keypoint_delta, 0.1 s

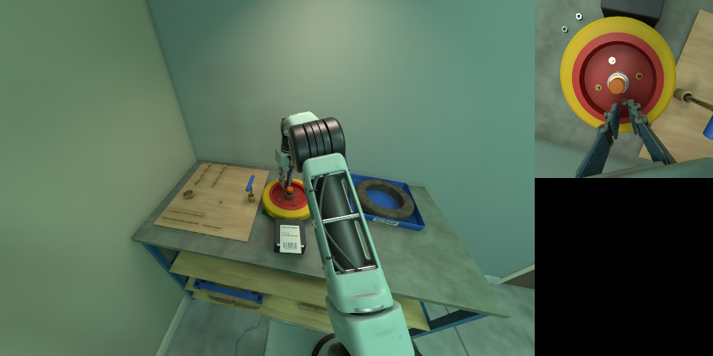R 86 572 630, 0 100 1, -93 0 -36, 19. Base. Camera 1593, 0 65 76, 100 0 0

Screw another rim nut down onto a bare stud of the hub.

R517465483493501514509501488 B500500500
